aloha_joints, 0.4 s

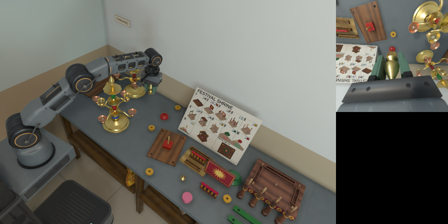R joints 27 50 44 0 86 -34, 592 -276 1138, -1 0 -100, -12 99 1, 31. Torso joints 575. Base. Camera -196 -741 1879, 65 29 -70, 49 -87 9
[0.479, 0.870, 0.774, 0.002, 1.505, -0.601, 0.33, 0.575, 0.000, 0.000, 0.000]

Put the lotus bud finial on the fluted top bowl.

[0.481, 0.877, 0.763, 0.002, 1.510, -0.603, 0.29, 0.575, -0.070, -0.005, 0.155]
